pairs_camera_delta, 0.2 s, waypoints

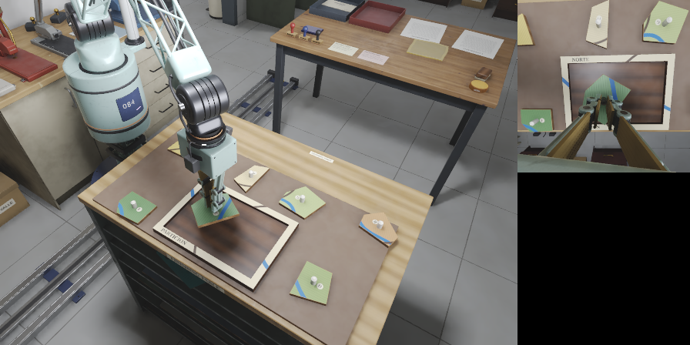R -126 80 996, -3 68 73, 75 50 -44, 14. Base. Camera 882, 1 -70 -72

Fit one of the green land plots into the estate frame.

position x=+38 y=+32 z=-27 rotation rx=-0.8 ry=-10.5 rz=-12.2 grip=-13 | base forward=+0 left=+0 turn_left=+0.0
